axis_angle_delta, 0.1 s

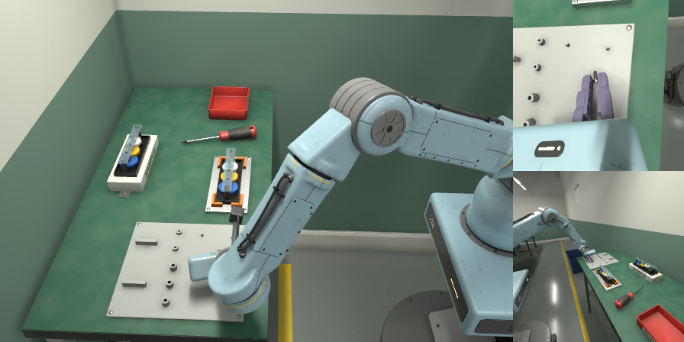R 638 100 14, 20 -77 -60, -97 -24 -1, 8. Base. Camera 555 698 741, 3 -76 -65, -100 -4 0

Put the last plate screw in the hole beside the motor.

position: 0.0 0.0 0.2; gripper: 0.0
